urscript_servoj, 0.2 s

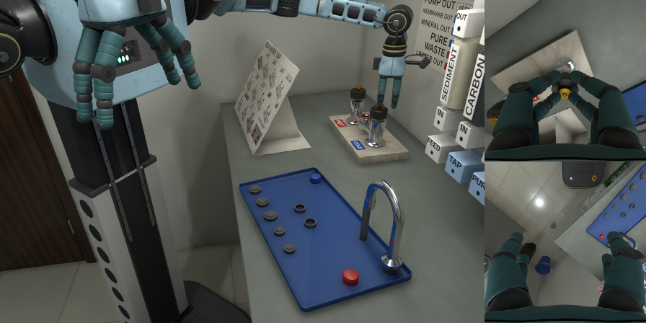R joints -21 134 46 119 -47 83 143, 365 -188 444, 0 0 -100, 0 100 0, 112, tips 19 -66 131, 19 66 131, -19 66 131, -19 -66 131. L joints 36 79 -45 71 -96 79 -84, 417 584 169, 0 0 -100, 28 -96 0, 11, tips 19 14 131, 19 -13 131, -19 -14 131, -19 13 131. Torso joints 828. Base. Camera 717 -435 586, -56 66 -51, 79 61 -7
servoj([-0.3733, 2.3433, 0.8110, 2.0814, -0.8159, 1.4549, 2.4922]) # right
rq_move(0) # right
set_thumb([0.019, -0.066, 0.131]) # right
set_index([0.019, 0.066, 0.131]) # right
set_middle([-0.019, 0.066, 0.131]) # right
set_ring([-0.019, -0.066, 0.131]) # right
servoj([0.6231, 1.3764, -0.7780, 1.2472, -1.6760, 1.3838, -1.4707]) # left
rq_move(229) # left
set_thumb([0.019, 0.014, 0.131]) # left
set_index([0.019, -0.013, 0.131]) # left
set_middle([-0.019, -0.014, 0.131]) # left
set_ring([-0.019, 0.013, 0.131]) # left
set_torso([0.828])
set_base([0.000, 0.000, 0.0000])

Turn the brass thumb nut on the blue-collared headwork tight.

servoj([-0.3750, 2.3470, 0.8127, 2.0781, -0.8140, 1.4551, 2.4921]) # right
servoj([0.6093, 1.3870, -0.7904, 1.2957, -1.6716, 1.3656, -2.0569]) # left
rq_move(228) # left
set_index([0.019, -0.014, 0.131]) # left
set_middle([-0.019, -0.013, 0.131]) # left
set_ring([-0.019, 0.017, 0.133]) # left
set_base([0.000, 0.000, 0.0002])
